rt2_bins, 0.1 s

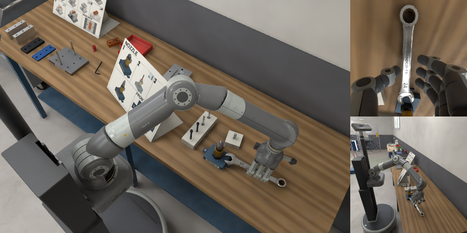R 553 -427 63, -6 7 -100, -96 -28 4, 33, tips 0 -29 175, 30 27 177, 0 27 178, -30 27 178. Base. Camera -120 -546 1237, 43 39 -81, 68 -73 1

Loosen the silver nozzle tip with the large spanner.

0 128 128 125 128 127 128 192 128 128 128 128 128 128 128 128 128 128 128 128 128 128 128
